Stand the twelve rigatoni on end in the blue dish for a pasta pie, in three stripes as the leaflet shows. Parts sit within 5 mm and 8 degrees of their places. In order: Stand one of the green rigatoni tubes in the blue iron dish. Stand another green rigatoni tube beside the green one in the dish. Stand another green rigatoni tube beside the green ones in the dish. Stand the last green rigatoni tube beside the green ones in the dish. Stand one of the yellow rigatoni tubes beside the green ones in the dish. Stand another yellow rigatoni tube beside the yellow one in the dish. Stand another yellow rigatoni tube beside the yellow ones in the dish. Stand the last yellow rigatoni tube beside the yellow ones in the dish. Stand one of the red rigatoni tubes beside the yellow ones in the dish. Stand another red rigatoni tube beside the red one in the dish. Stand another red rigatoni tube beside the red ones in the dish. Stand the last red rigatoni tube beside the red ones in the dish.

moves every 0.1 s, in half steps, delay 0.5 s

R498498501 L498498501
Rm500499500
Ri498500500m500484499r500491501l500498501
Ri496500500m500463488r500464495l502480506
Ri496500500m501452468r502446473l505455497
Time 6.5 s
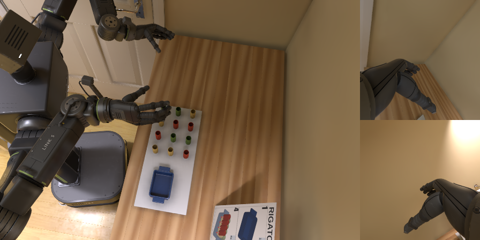C566 R490667343583515554555459427080t513490603i518589604m503590605r489590602l476588586e406676271 L494716426579534449453481414081t513510603i518411604m503411605r489410602l476412586e418685493

Ri497500500m502463463r502455456l506448474
Rm502483472l504466460
Rr501496480l502488467
Rm500499494l500499486
Rm500500496r500500496l500500496
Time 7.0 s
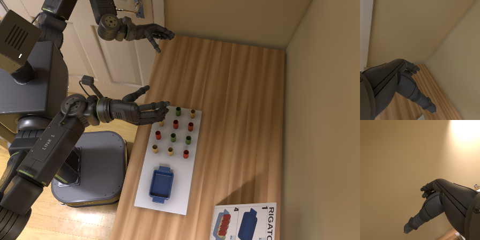C566 R490667343583515554555459427069t513490603i514589604m504554594r489555597l478567591e406676271 L494716426579534449453481414081t513510603i518411604m503411605r489410602l476412586e418685493

R496496499r500501496l500500498 L497496499
R496490499e500490500 L497490499e502490499
R496478499e502478499 L498478501e502478499
R498464501e502462499 L496464501e500464500
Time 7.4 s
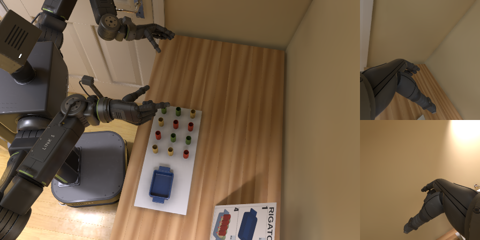C566 R490667343583515554555459427060t513489603i513589604m505537566r492533559l482532552e406676271 L494716426579534449453481414081t513510603i518411604m503411605r489410602l476412586e418685493

R498450501e503452501 L496450501e500452500
R498438501e501444502 L496438501e498444501
R496430501e499438503 L498430501e497440499
R496432499e499438503 L498432501e498440501
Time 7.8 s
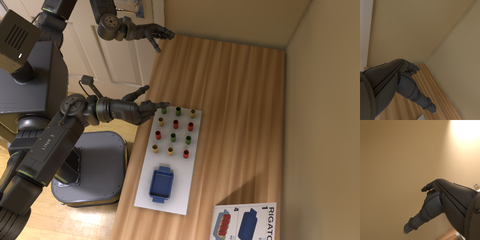C566 R490666343583515554555459427060t513489603i513589604m505537563r492534555l482532550e406675271 L494715426579534449453481414081t513510603i518411604m503411605r489410602l476412586e418683493

R496432499e499438503 L497432499e500440500
R498436501e501440502 L497436499e500440500
R498440501e501442502 L498440501e502442499
R498444501e502442499 L498444501e502444499
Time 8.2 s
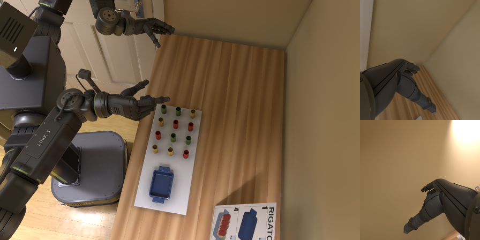C566 R490657343583515554555459427060t513489603i513589604m505537563r492534555l482532550e406667271 L494706426579534449453481414081t513510603i518411604m503411605r489410602l476412586e417676493

R496444501e502442499 L498444501e502442499
R496440501e502442499 L496442501e502442499
R496440501e502442499 L496442499e502442499
R497440499e500442500 L496440499e500442500
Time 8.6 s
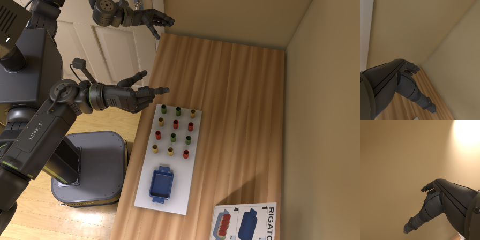C566 R490647343583515554555459427060t513489603i513589604m505537563r492534555l482532550e406657271 L494696426579534449453481414081t513510603i518411604m503411605r489410602l476412586e417666493

R497442499e500442500 L498442501e502442499
R497440499e500440500 L498438501e500440500
R496440501e500440500 L498440501e502440499
R496440501e503440501 L498440501e502442499
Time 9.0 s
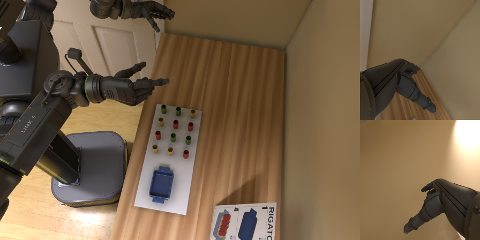C566 R490638343583515554555459427060t513489603i513589604m505537563r492534555l482532550e406648271 L494687426579534449453481414081t513510603i518411604m503411605r489410602l476412586e417657493

R496440501e503440501 L496440501e502442499
R496438501e502440499 L496440501e502440499
R497438499e500438500 L496438499e500440500
R497438499e500440500 L497438499e502440499
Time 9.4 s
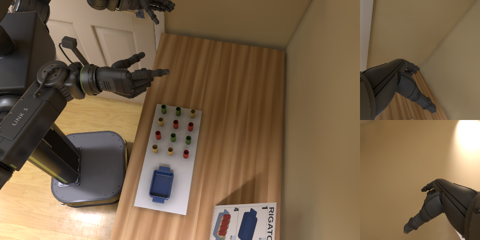C566 R490629343583515554555459427060t513489603i513589604m505537563r492534555l482532550e406639271 L494678426579534449453481414081t513510603i518411604m503411605r489410602l476412586e417648493

R497444499e502442499 L497444499e502442499
R496452501e504444499 L498452501e506446498
R496466501e506458498 L498466501e504458499
Re504474499
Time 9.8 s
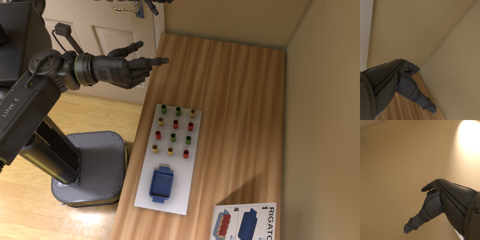C566 R490620343583515554555459427060t513489603i513589604m505537563r492534555l482532550e406630271 L494669426579534449453481414081t513510603i518411604m503411605r489410602l476412586e417639494

hold
hold
hold
hold
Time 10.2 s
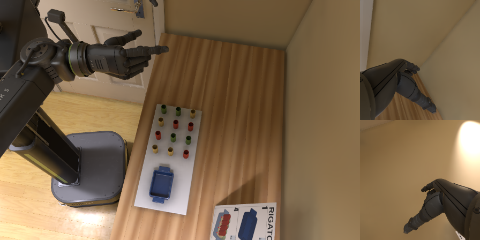C566 R490613343583515554555459427060t513489603i513589604m505537563r492534555l482532550e406622271 L494662426579534449453481414081t513510603i518411604m503411605r489410602l476412586e418631493

R497498499
R499498492496500499500
R502502479489502499500
R506506460480504498500e483522480
R511514442470504499500e476536470
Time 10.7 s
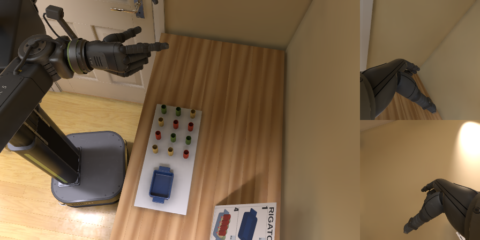C566 R490612343583515554555459427060t513489603i513589604m505537563r492534555l482532550e406620271 L494661426579534449453481414081t513510603i518411604m503411605r489410602l476412586e418629493

R514522426460504498500e469550462
R516536417451502499500e469570455
R519550414443500499500e472586452
R523568419434496498500e479602452
R526584435425490496500
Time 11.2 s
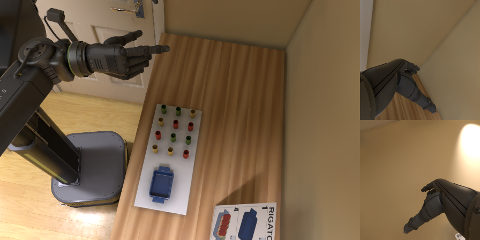C566 R491612339583518552554455429060t513489603i513589604m505537563r492534555l482532550e404624268 L494661426579534449453481414081t513510603i518411604m503411605r489410602l476412586e418629493

R527602460420484492500
R530620490413476492500e521630468
R535640516412474492500e538622480
R539666536411474499500e548610491
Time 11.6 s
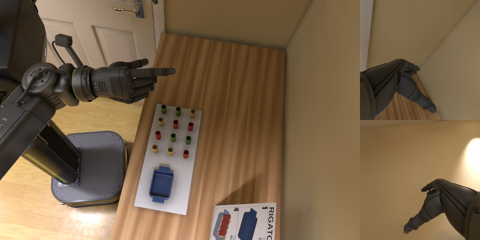C566 R494619327584530545553437443060t513489603i513589604m505537563r492534555l482532550e399636260 L494661426579534449453481414081t513510603i518411604m503411605r489410602l476412586e418629493

R538698540413478511500e549592501
R532728534416482525500e544572505 Le502496499
R517750520417486537500e535556506
R494758508420488544500e529544505
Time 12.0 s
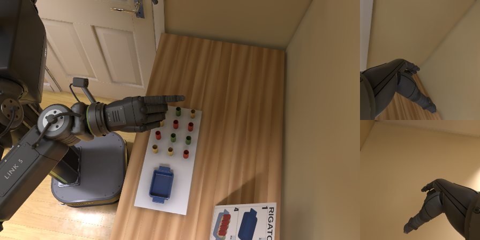C566 R499635319582544537554418479060t513489603i513589604m505537563r492534555l482532550e401655255 L494660426579534449453481414081t513510603i518411604m503411605r489410602l476412586e418629493

R471756501422486550500e527534506
R453740496426482551500e523532507
R437718495431478547500e521526508
R431692493438474543500e519522508
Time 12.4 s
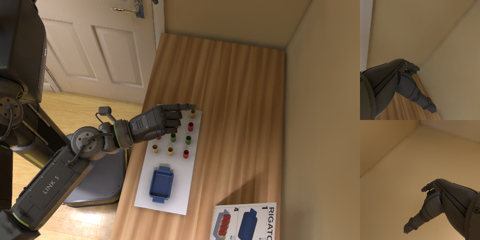C566 R506666324575562521558422523060t513489603i513589604m505537563r492534555l482532550e408668255 L494661426579534449453481414081t513510603i518411604m503411605r489410602l476412586e418629493

R429662493445474538500e516518505
R433632494454476534500e516514505
R441600493465480528500 L496498501
R455570496475484521500
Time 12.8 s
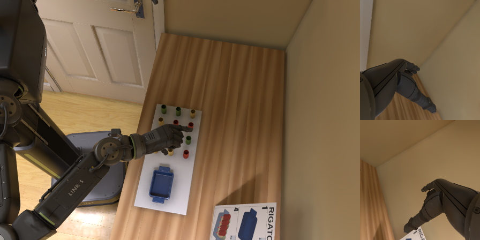C566 R502705323557582496571454554060t513489603i513589604m505537563r492534555l482532550e412673256 L494661426579534449453481414081t513510603i518411604m503411605r489410602l476412586e418629493

R470542497485490513500
R483522499492494507500
hold
hold
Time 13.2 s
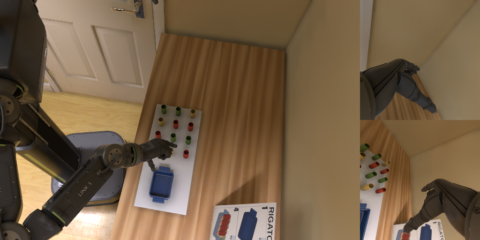C566 R491733321541588476567488573060t513489603i513589604m505537563r492534555l482532550e414676257 L494660426579534449453481414081t513510603i518411604m503411605r489410602l476412586e418629493

hold
hold
hold
hold
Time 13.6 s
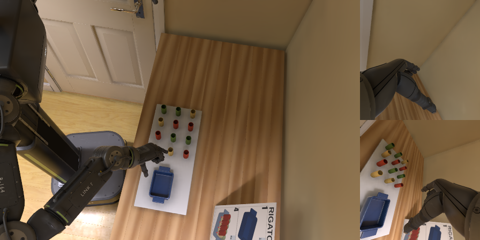C566 R487738321538588472564497577060t513489603i513589604m505537563r492534555l482532550e414676257 L494660426579534449453481414081t513510603i518411604m503411605r489410602l476412586e418629493

R496498501
R496496501
hold
hold
R496498501
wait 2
R504502520t500504501i500496501
R511506541t500510501i500491501
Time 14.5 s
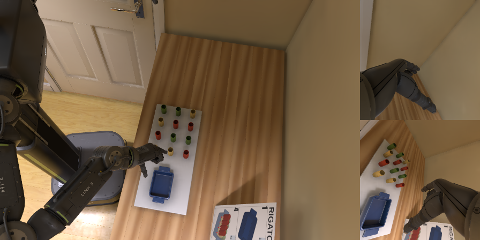C566 R487738321537588472564497577060t513489603i513589604m505537563r492534555l482532550e414676257 L494660426579534449453481414081t513510603i518411604m503411605r489410602l476412586e418629493

R522516569t500511501i500488501
R530528589497502499500t500513500i500486500
R536544606t500512500i500489500e598576563
R539558616497502497500t500506500m500500499e601582579
R537570616t501521498i501480498m500500498r500500498l500501498
R536580614499500496500t500503500i500497500m500499500r500499500l500501500
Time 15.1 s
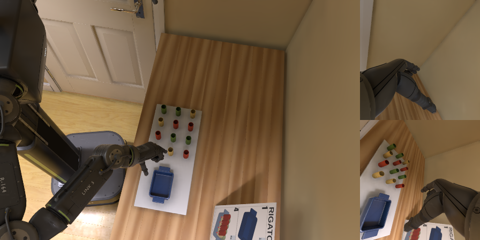C566 R488739324538588472564497577051t513496604i513582605m505537563r492534555l482532550e418680259 L494660426579534449453481414081t513510603i518411604m503411605r489410602l476412586e418629493

R532592607499500496500t501516498i501486498m500500499r500500499l500500499
R528600596t499493501i499509501m500500501r500500501l500500501
R522600577
R514594556
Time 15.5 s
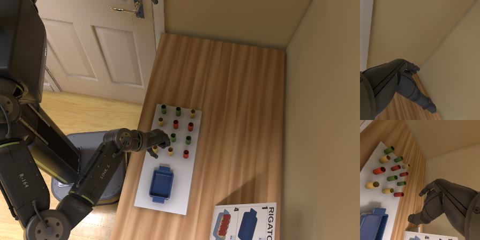C566 R494747342538588470565498576028t513510604i513566605m505537562r492534555l482533550e433692270 L494661426579534449453481414081t513510603i518411604m503411605r489410602l476412586e418629493

R506578534
R501558516e503528530
R500534506
hold
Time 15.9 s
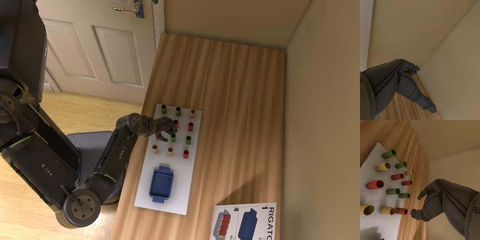C566 R499760355538587469565498576019t513517604i513562605m505537562r492534555l482533549e441705284 L494660426579534449453481414081t513510603i518411604m503411605r489410602l476412586e418629493

hold
hold
R497500499
hold
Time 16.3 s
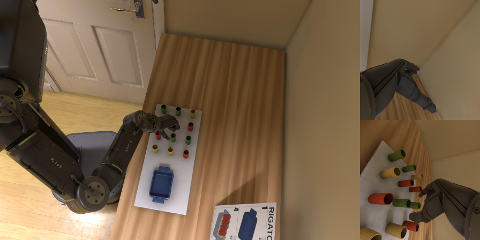C566 R501772361539587469565498576029t512510605i513568606m505537562r492534555l482533550e442710290 L494661426579534449453481414081t513510603i518411604m503411605r489410602l476412586e418629493

hold
hold
hold
hold
hold
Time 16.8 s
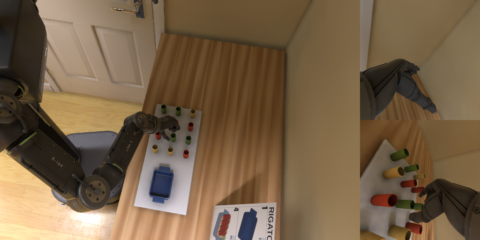C566 R501773361539587470565498576029t512510605i513568606m505537562r492534555l482533550e442710291 L494660426579534449453481414081t513510603i518411604m503411605r489410602l476412586e418629493

hold
R499498498
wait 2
R499512498t500506500i500495500
R499522498
R497526499i500495500
R497520499t500505500i500494500
Rt500506500i500494500
Ri500494500
Rt500506500i500494500
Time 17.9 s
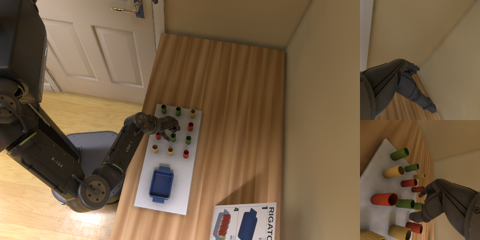C566 R501775361539587470565498576024t512514605i513565606m505537562r492534555l482533550e442711291 L494660426579534449453481414081t513510603i518411604m503411605r489410602l476412586e418629493

Rt500506500i500494500
Rt500506500i500494500
Rt500503499i500497499
R498492501t501506498i501494498m500500499
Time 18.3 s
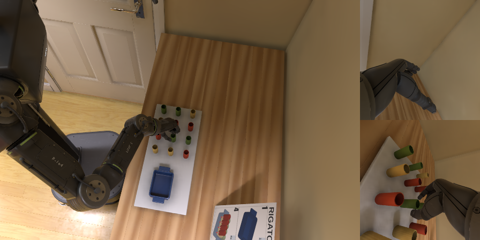C566 R501777361539587470565498576014t512520605i513558606m505537562r492534555l482533550e441712292 L494660426579534449453481414081t513510603i518411604m503411605r489410602l476412586e418629493

R498482501t501511497i501490497m500500497r500500498l501500498
R499460498499502498500t501512496i502489496
R497440490500506500500t501512497i502488497m500500497r500500497
R494424466500512500500m500500497l501500498
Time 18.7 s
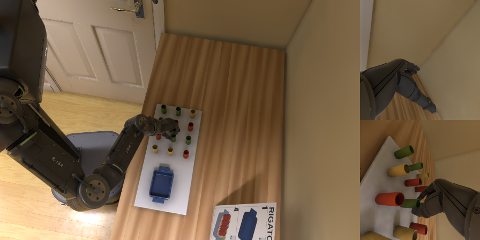C566 R501777361539587470565498576009t512524605i512555606m505537562r492534555l482533550e441712292 L494660426579534449453481414081t513510603i518411604m503411605r489410602l476412586e418629493

R490420436500520500500t501512497r500500498
R487434407500528500500i502488496m500500497r500500498l500500498e476456436
R485458385500534500500r500500498l500500498e464458434
R482478371500536500500t501512496m500500497r500500498e455460432
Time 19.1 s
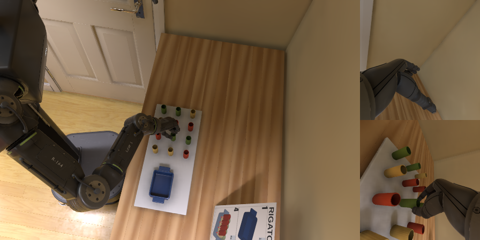C566 R501773361539587469566497575007t513525604i513553605m505537559r492534553l482533548e442711290 L494661426579534449453481414081t513510603i518411604m503411605r489410602l476412586e418629493

R483492367498538501500t501513496r500500498l500500498e450464436
R483498373498536501500e451468444
R485498387498532501500m500501498r500501498l500501498e456472455
R488500409499526498500e466474465
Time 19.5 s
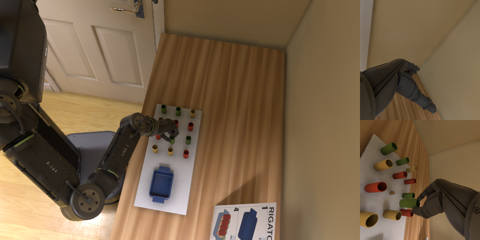C566 R499762347534587464576497565007t513525605i513553605m506537556r492534551l482533546e439704281 L494660426579534449453481414081t513510603i518411604m503411605r489410602l476412586e418629493

R491498432499520498500e475480474
R493500458
Rr499501499l500501500
hold
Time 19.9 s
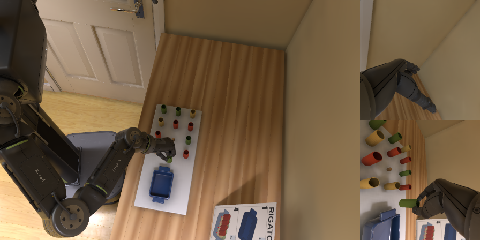C566 R497762329527587459586498551007t512525604i513553605m506537554r492534549l482533544e431699272 L494660426579534449453481414081t513510603i518411604m503411605r489410602l476412586e418629493

R497498499498502501500
hold
hold
R498498501500500500500
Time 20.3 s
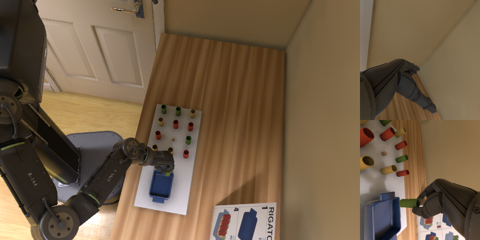C566 R496762320524587457590497544007t512525604i513553605m506538553r492535548l482534543e428696269 L494660426579534449453481414081t513510603i518411604m503411605r489410602l476412586e418629493

hold
hold
hold
R496512499t502510497i501490497r500501499
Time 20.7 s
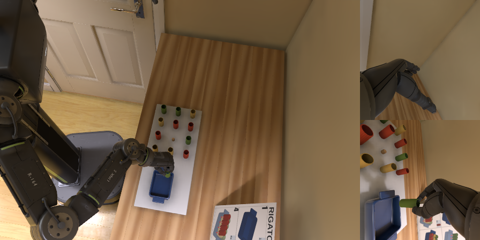C566 R496761320524587456590498543007t512525604i513553605m506538553r491535547l482535543e428697269 L494660426579534449453481414081t513510603i518411604m503411605r489410602l476412586e418629493

R495528497501500497500t502509498i501492498
R495546497t502508498i501493498r500501500
R497556499t501507498m500500501r500500501
R498560501t500506498i500494498m500499502l500499501
R501554502r500499502
R503542503t500506499m500499502l501499501
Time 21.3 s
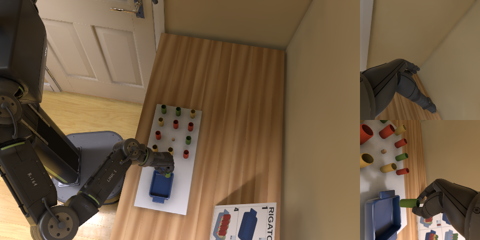C566 R496764320524587456590497543008t513525605i513553605m506538553r491536547l482535543e428697269 L494660426579534449453481414081t513510603i518411604m503411605r489410602l476412586e418629493

R508530506i501495499l501500501
Rm500500502r500500501l501500501
R504508505t500506499l500500501
Rr500500501
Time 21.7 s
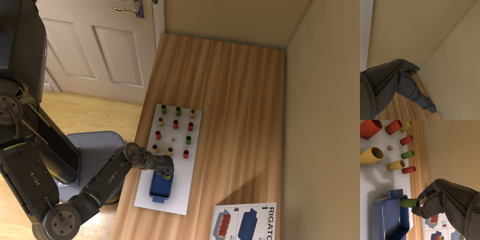C566 R496772320524587457590496543008t513525604i513553605m506537554r491536548l482534544e427701271 L494660426579534449453481414081t513510603i518411604m503411605r489410602l476412586e418629493

hold
Rt500505499
hold
Rt500504499i500496499
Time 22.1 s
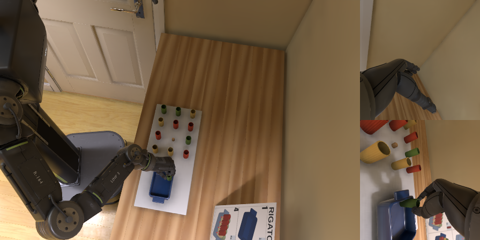C566 R497776320524587457590496543008t513525605i513554606m506537556r491535550l482534545e428704273 L494660426579534449453481414081t513510603i518411604m503411605r489410602l476412586e418629493

R498500501t500501500i500499500
Rt500499500i500501500
R497502499t500499500i500502500
R497500499t500498500i500502500
R497492499t500498500i500503500
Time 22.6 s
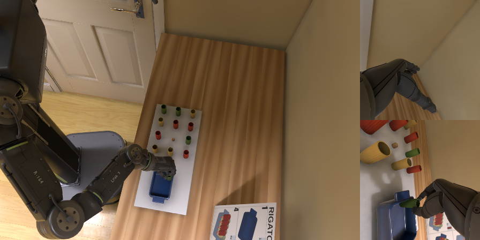C566 R498776321524587457590496543008t513525605i513554606m506537556r491535550l482534545e428704273 L494660426579534449453481414081t513510603i518411604m503411605r489410602l476412586e418629493

R499482503t500494500i500505500m500500501r500500501l500500501
R504468511500496500500t500490500i500510500m500500502r500500502l500499502
R511458528500492500500t500489500i500511500m500500504l500499503
R523456553500484500500m500500504r500500502l501499503
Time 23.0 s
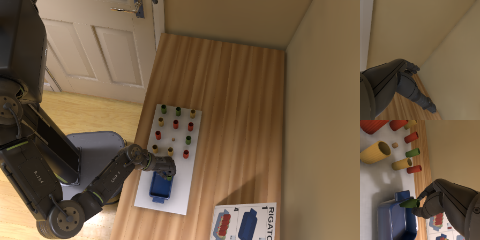C566 R498776321524587457590496543011t512523605i513556606m506537556r491535550l482534545e428704273 L494660426579534449453481414081t513510603i518411604m503411605r489410602l476412586e418629493

R538462580501478502500t500496499m500500504e546502534
R549474600501472502500r500500502e559508548
R555486613501470502500l500500501e566512563
R557498618503468501500
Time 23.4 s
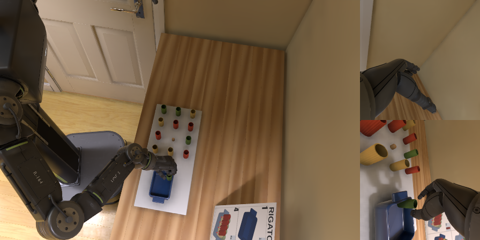C566 R498773322525587457589496545024t512514605i513565606m506537558r492535552l482533547e429703273 L494660426579534449453481414081t513510603i518411604m503411605r489410602l476412586e418629493

R555508619503468501500r500499501l500500501
R548516606503470501500
R542520592503474501500
R529522566503480501500r500500501
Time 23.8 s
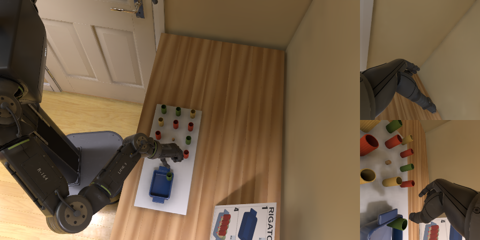C566 R505768335529587461583497556029t512510604i513569606m506537562r492535554l482533549e436704279 L494661426579534449453481414081t513510603i518411604m503411605r489410602l476412586e418629493

R520520544502486499500
R510514524
hold
hold
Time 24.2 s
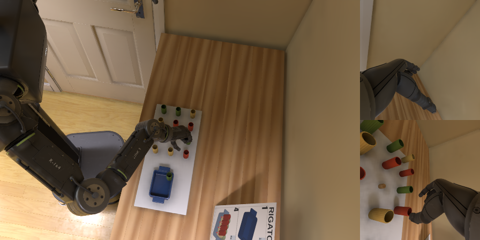C566 R513770353534588466573498568029t512510604i513569606m506537562r492534555l482533550e445707290 L494661426579534449453481414081t513510603i518411604m503411605r489410602l476412586e418629493

R498500501
hold
hold
hold
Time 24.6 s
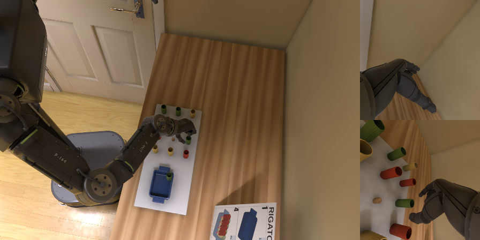C566 R516773358536588469569497572029t512510604i513569606m506537562r492534556l482533550e447708295 L494661426579534449453481414081t513510603i518411604m503411605r489410602l476412586e418629493

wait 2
R497510499t500505501i500496500
R497522499
R498526501t500505500i500495499
R498520501t500504500i500495500
R498512501t500505500i500495500
Rt500504500i500496500
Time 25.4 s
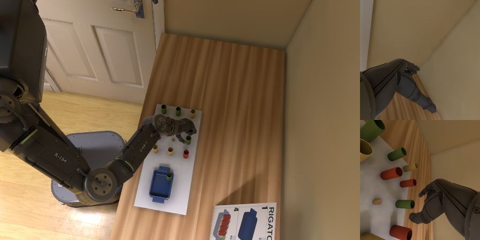C566 R516773358536588469569497572029t512510604i513569606m506537562r492534556l482533550e447708295 L494661426579534449453481414081t513510603i518411604m503411605r489410602l476412586e418629493

Rt500505500i500494500
Rt500505500i500495500
Rt500505500i500495500
R497496499t500505500i500494500
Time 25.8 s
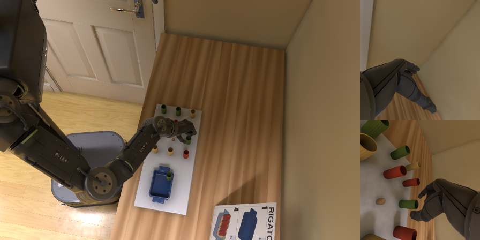C566 R516777359536588469569497572021t513516605i513563605m506537562r492534556l482533550e447710297 L494660426579534449453481414081t513510603i518411604m503411605r489410602l476412586e418629493

R497490499t500505500i500494500
R497480499t500503499i500497499
R497462497500502500500t501508498i501493498m500500499r500500499l500500499
R493444492500506500500t501512496i502489496m500500497r500500497l501500498e508472481
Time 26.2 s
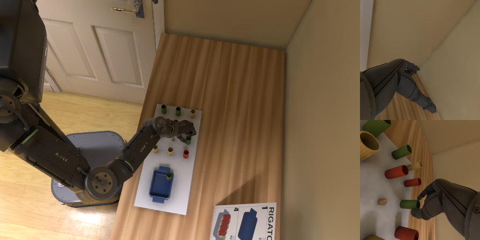C566 R516777359536588469569497572011t513523605i513556606m506537562r492534556l482533550e446710297 L494660426579534449453481414081t513510603i518411604m503411605r489410602l476412586e418629493

R485428471500514500500t501513496
R473424448500522500500t501514496i502487496m500500497l501500498
R461436422500530500500m500500497r500500498l501500498
R452454402498536501500r500500498
